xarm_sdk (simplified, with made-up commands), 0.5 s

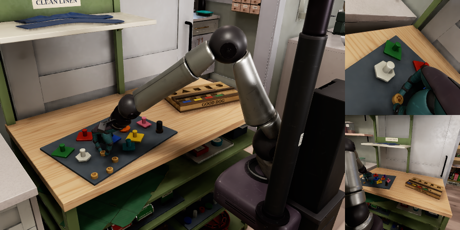R 501 355 28, 4 1 -100, 95 30 5, 7, tips 15 30 124, 15 61 125, 7 43 65, -10 41 58, -21 41 53. Base. Camera -322 758 625, 67 -59 -45, -66 -75 2
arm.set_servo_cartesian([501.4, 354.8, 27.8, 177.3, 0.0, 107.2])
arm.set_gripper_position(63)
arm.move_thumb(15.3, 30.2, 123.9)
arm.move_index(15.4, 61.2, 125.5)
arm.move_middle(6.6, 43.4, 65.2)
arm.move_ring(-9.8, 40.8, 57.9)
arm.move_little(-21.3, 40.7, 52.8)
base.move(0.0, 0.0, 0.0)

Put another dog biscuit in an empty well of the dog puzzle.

arm.set_servo_cartesian([510.7, 279.7, 88.8, 177.0, -0.1, 94.4])
arm.set_gripper_position(0)
arm.move_thumb(16.4, 41.3, 120.5)
arm.move_index(16.9, 50.2, 121.6)
arm.move_middle(6.6, 44.4, 63.0)
arm.move_ring(-10.6, 42.2, 56.2)
arm.move_little(-21.1, 41.2, 51.8)
